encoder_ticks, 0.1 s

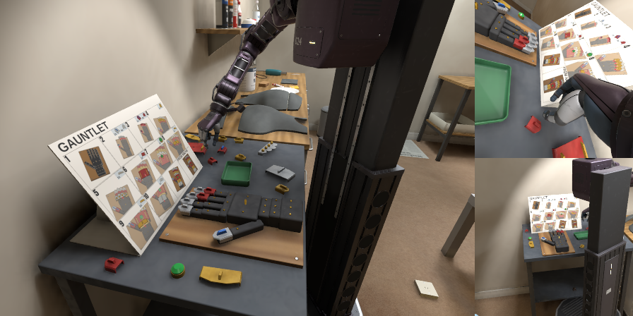R joints -11 71 -42 117 15 -25 41, 305 -252 89, 0 1 -100, 88 47 0, 11, tips 13 23 104, 13 56 105, 5 36 62, -8 34 55, -18 32 49. Torso joints 833. Base. Camera 465 569 478, -27 -84 -47, -95 30 2
1928,2858,1570,3377,2218,1767,2514,11,13,23,104,13,56,105,5,36,62,-8,34,55,-18,32,49,833,0,0,2048

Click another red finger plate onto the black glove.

1884,2824,1593,3294,2168,1823,2539,11,13,23,104,12,57,105,5,37,62,-8,34,55,-18,32,49,833,0,0,2048
